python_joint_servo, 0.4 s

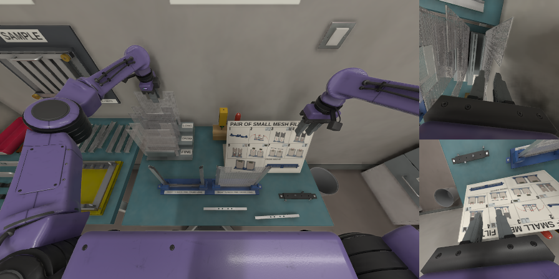R joints 157 56 17 106 -37 -87 49, 470 -375 1011, 0 0 -100, 0 100 0, 31. L joints 102 25 69 44 -46 -94 -45, 701 272 991, 15 0 -99, 99 0 15, 22. Torso joints 744. Base. Head 0 55. Camera 123 0 1449, 57 0 -82, 0 -100 0
right.servo_j([2.738, 0.972, 0.291, 1.850, -0.638, -1.512, 0.853])
right.gripper.move(0.031)
left.servo_j([1.779, 0.434, 1.202, 0.776, -0.799, -1.635, -0.780])
left.gripper.move(0.022)
torso.move(0.744)
base.move(0.000, 0.000, 0.000)
head.move(0.001, 0.959)

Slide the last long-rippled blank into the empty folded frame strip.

right.servo_j([2.736, 0.972, 0.292, 1.850, -0.640, -1.510, 0.853])
left.servo_j([1.745, 0.443, 1.236, 0.782, -0.844, -1.620, -0.781])
head.move(0.000, 0.959)
